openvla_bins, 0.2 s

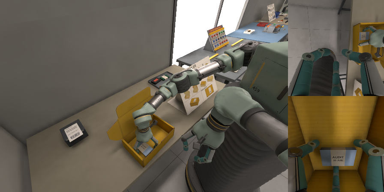R 6 278 742, 6 77 64, 25 61 -75, 98, tips 0 -56 147, 50 30 147, -49 29 146. L 185 204 481, -21 78 59, -93 -35 12, 36, tips 0 26 147, 22 -13 146, -22 -13 146. Base. Camera 703, -6 -77 -64

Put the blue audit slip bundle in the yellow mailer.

128 128 128 128 128 128 174 128 128 128 127 127 128 128 128 128 128 128 128 128 128 128 65 128 128 128 128 128 128 128 128 128 128 128 128
